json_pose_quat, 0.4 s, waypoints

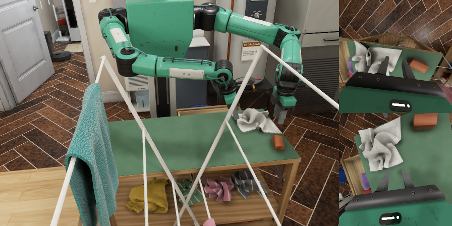R 566 267 925, -5 33 -94, 99 -11 -9, 37. L 607 438 910, -6 0 -100, 100 -5 -6, 38. Base. Camera 1498 -81 1531, -85 7 -53, 10 99 -4
{"right": {"position": [0.566, 0.267, 0.925], "rotation": [0.141, -0.738, -0.654, -0.090], "gripper": 0.037}, "left": {"position": [0.607, 0.438, 0.910], "rotation": [0.022, -0.724, -0.689, 0.024], "gripper": 0.038}, "base": [0.000, 0.000, 0.000]}

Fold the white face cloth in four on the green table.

{"right": {"position": [0.584, 0.296, 0.888], "rotation": [0.137, -0.676, -0.717, -0.104]}, "left": {"position": [0.607, 0.438, 0.881], "rotation": [0.022, -0.735, -0.677, 0.025]}}
